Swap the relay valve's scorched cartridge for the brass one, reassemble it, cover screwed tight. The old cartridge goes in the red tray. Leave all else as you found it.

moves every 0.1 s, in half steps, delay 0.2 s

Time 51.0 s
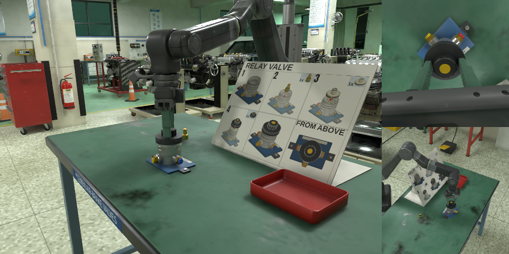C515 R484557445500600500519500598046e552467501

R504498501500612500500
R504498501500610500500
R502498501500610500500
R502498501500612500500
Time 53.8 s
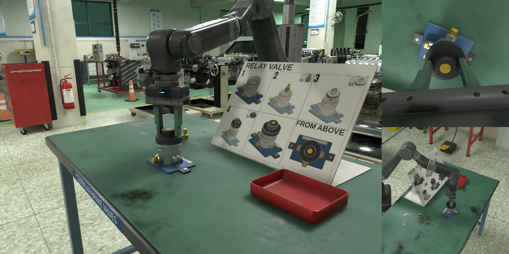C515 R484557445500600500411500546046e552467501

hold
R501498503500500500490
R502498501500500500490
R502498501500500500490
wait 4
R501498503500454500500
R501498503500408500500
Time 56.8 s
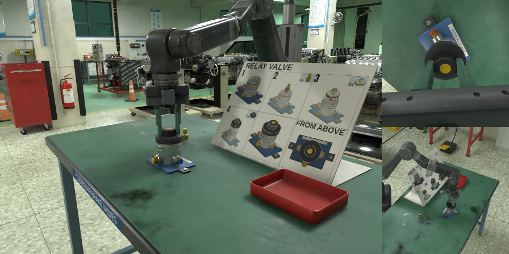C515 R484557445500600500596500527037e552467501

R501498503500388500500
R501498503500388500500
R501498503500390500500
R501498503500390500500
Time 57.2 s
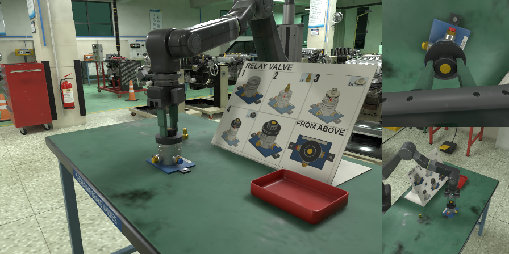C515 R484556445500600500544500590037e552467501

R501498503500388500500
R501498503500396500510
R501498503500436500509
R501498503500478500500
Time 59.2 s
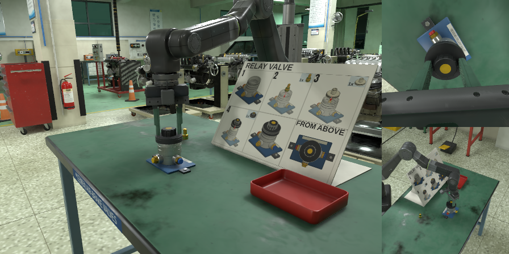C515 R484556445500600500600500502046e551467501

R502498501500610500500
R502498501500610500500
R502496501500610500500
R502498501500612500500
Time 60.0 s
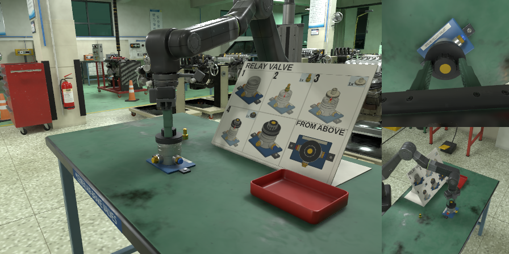C515 R484556445500600500491500400046e551467501

R502498501500612500500
R502498501500610500500
R502498501500610500500
R502498501499610502500
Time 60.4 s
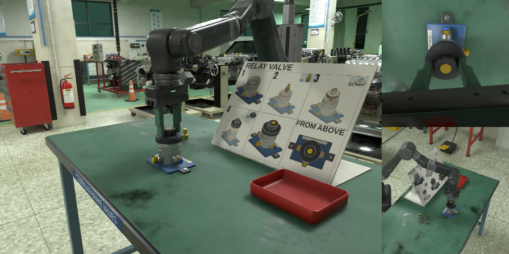C515 R484556445500600500420500440046e552467501

R501498503499612502500
R504498501500604500500
R502498501500564500500
R502498501500522500500
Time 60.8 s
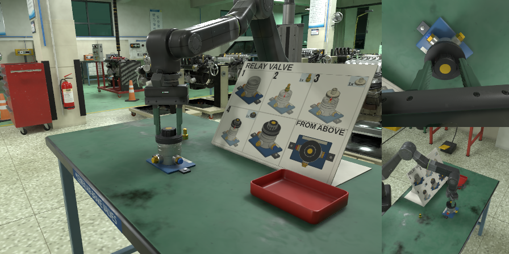C515 R484556445500600500402500518046e552467501

hold
R501498503500500500460
R501498503499500502460
R502498501499500502460
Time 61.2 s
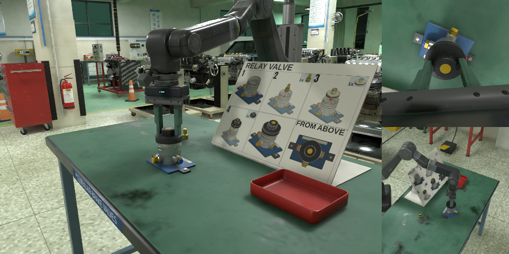C515 R484556445500600500411500546046e552467501

R504498501500500500460
R502498501
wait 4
R502496501500452500500
R502496501500406500500
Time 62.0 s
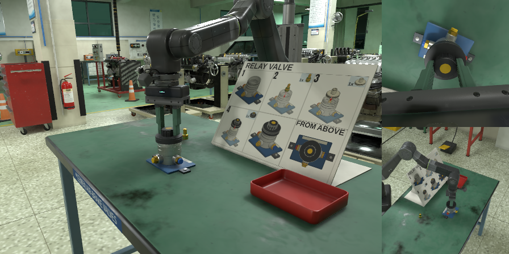C515 R484557445500600500411500546037e552467501

R502496501500390500500
R502496501500390500500
R502496501500390500500
R502496501500390500500
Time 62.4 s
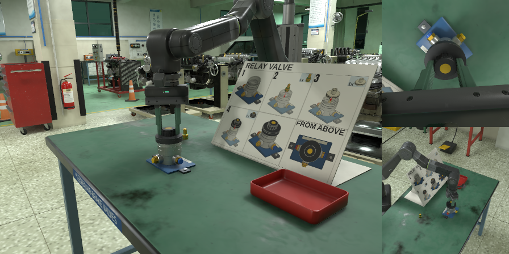C515 R484556445500600500400500492037e552467501

R502496501500388500500
R504498501500388500500
R504498501500390500500
R504498501500390500500
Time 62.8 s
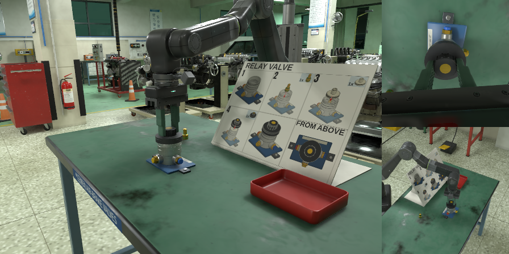C515 R484556445500600500439500421037e552467501

R504498501500388500500
R504498501500388500500
R503498503500390500500
R503498503500390500500
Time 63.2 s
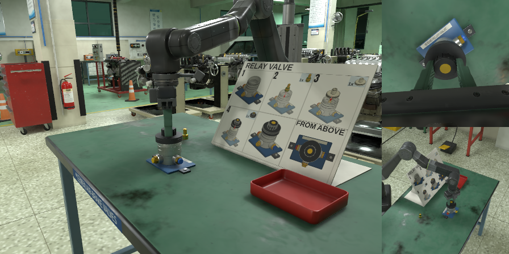C515 R484556445500600500518500402037e552467501

R503498503500388500500
R503498503500388500500
R503498503500390500500
R503498503500390500500
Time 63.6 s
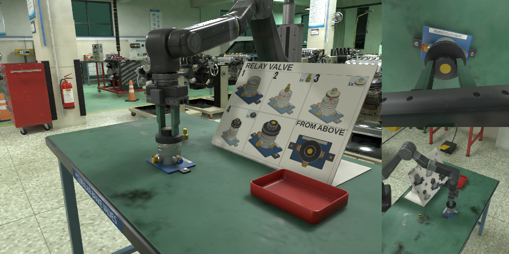C515 R484556445500600500585500447037e552467501

R503498503500388500500
R503498503500388500500
R501498503500390500500
R501498503500390500500
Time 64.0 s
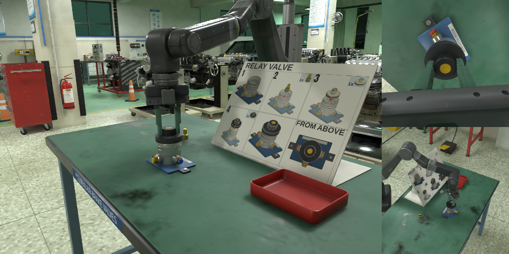C515 R484556445501600500596499527037e551467501

R501498503500388500500
R501498503500388500500
R501498503500390500500
R501498503500390500500
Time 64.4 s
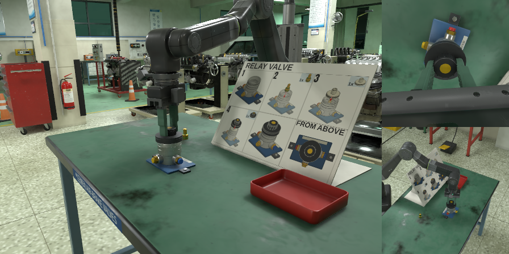C515 R484556445500600500544499590037e552467501

R501498503500388500500
R501498503500396500510
R501498503500436500509
R502498501500478500500
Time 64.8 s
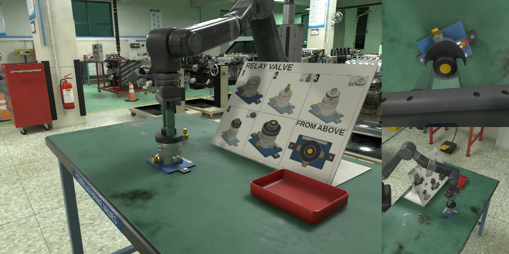C515 R484556445500600501463499593037e552467501

hold
hold
hold
R501498503500508500500
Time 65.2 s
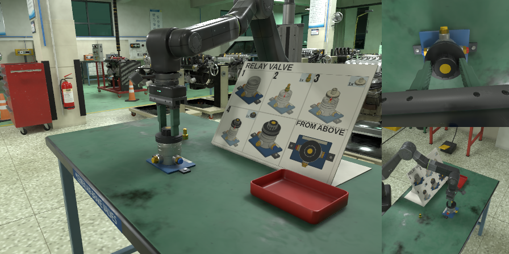C515 R484556445500600501438499579047e552467501

R501498503500546500500
R502498501500588500500
R502498501500606500500
R504498501500610500500
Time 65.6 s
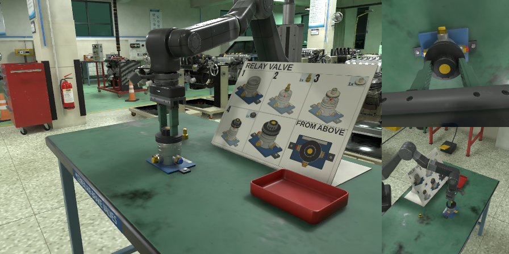C515 R484556445500600501450499587046e552467501

R504498501499612502500
R502498501499612502500
R502498501500610500500
R502498501500610500500
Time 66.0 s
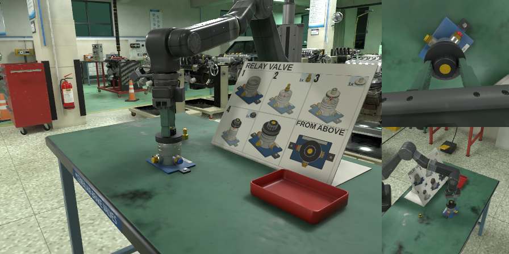C515 R484556445500600500530500596046e552467501

R501498503500610500500
R503498503500612500500
R504498501500612500500
R502498501500610500500
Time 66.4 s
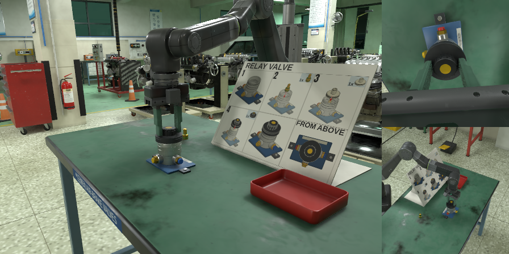C515 R484556445500600500590500543046e552467501

R502498501500610500500
R502498501500612500500
R502498501500612500500
R502498501500610500500
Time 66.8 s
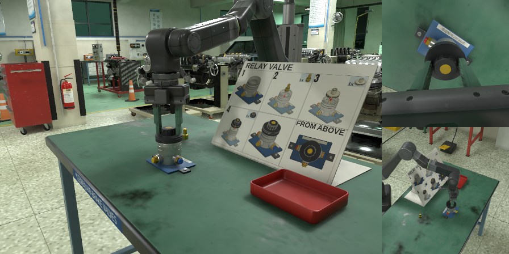C515 R484556445500600500592500461046e552467501

R501498503500610500500
R501498503500610500500
R502498501500612500500
R504498501499612502500
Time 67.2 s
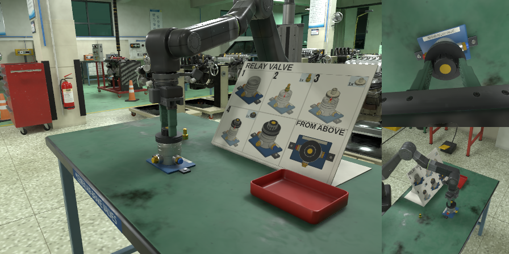C515 R484556445500600500533500406046e551467501

R504498501499610502500
R502496501500610500500
R502498501500610500500
R502498501500612500500
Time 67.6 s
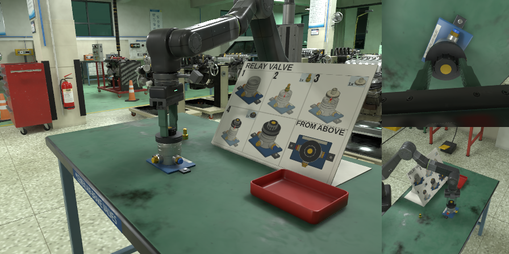C515 R484556445500600500452500412046e552466501

R502498501500612500500
R501498503499610502500
R503498503499610502500
R504496501500604500500
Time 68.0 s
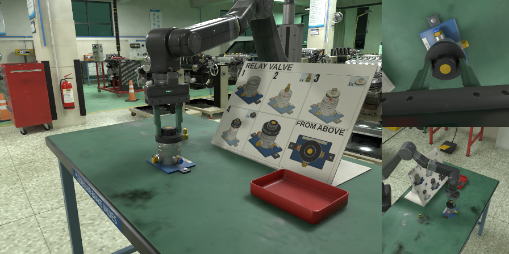C515 R484556445500600500403500477046e552467501

R502498501500564500500
R502498501500522500500
R502498501
R502498501499500502460
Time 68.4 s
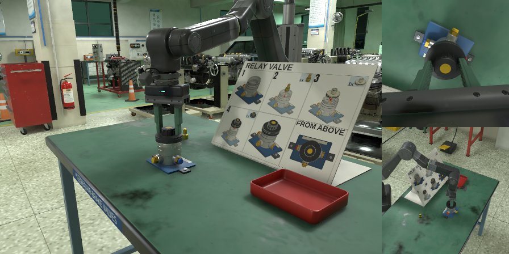C515 R484556445500600500410500544046e552467501

R501498503499500502460
R502498501500500500460
R502498501
hold
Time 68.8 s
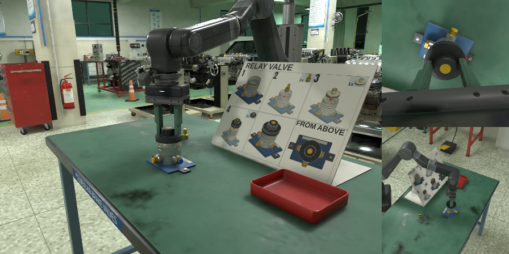C515 R484556445499600500411499546046e552466501

R501498503500500500490
R501498503500492500490
R501498503500454500490
R501498503500412500500
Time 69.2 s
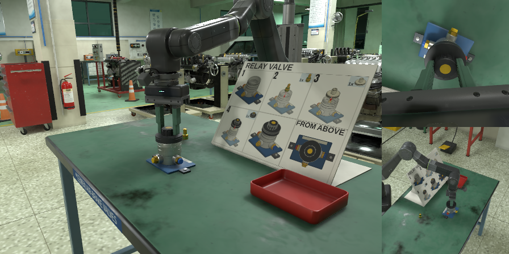C515 R484556445500600500411500546037e552467501

R501498503500392500500
R502498501500390500500
R502498501500390500500
R501498503500388500500
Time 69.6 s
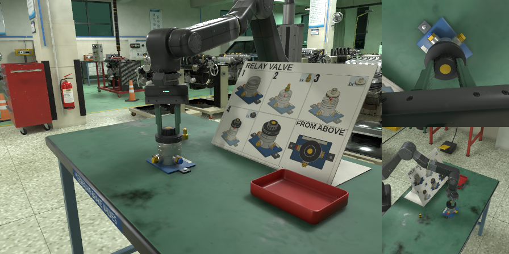C515 R484556445500600500400500492037e552467501

R501498503500388500500
R501496503500396500500
R501492503500436500500
R502486501500478500500
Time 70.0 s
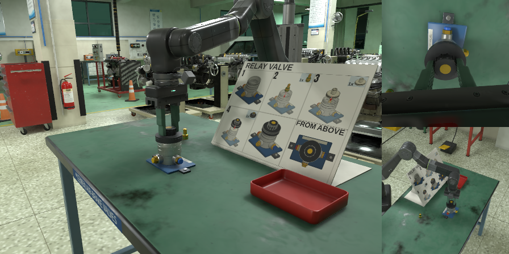C515 R484556445500600500439500421037e552467501

hold
hold
hold
R504474501
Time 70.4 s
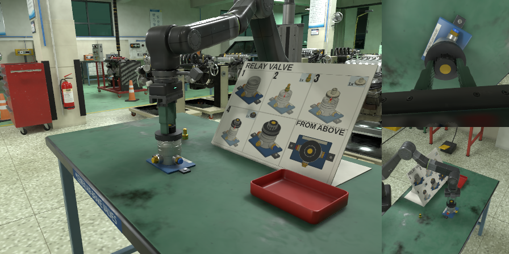C515 R484554445500600500464500407037e552466501

R508450502500502500500
R523450507500510500500
R545470512500518500500
R572492516500526500500
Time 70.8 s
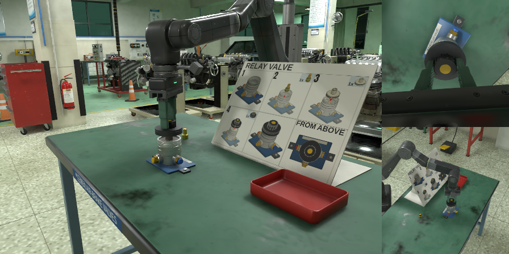C515 R485549445500600500463500407037e553465502

R590512520500534500500
R593532523500536500500
R590550521500536500500
R576566519500538500500
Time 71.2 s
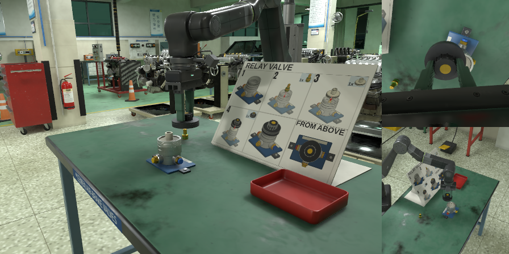C515 R498548448500600500446500416037e562457508

R560576514500536500500
R539578510500530500500
R521572506500524500500
R507550504498514499500
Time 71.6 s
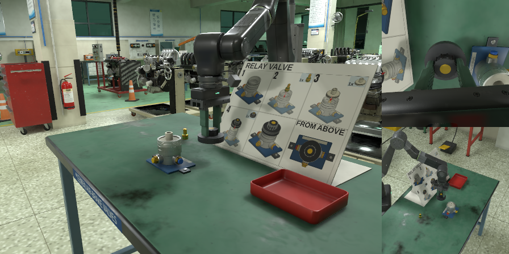C515 R515562452500600500425500434037e569454509

R503528503
R501510503
hold
hold
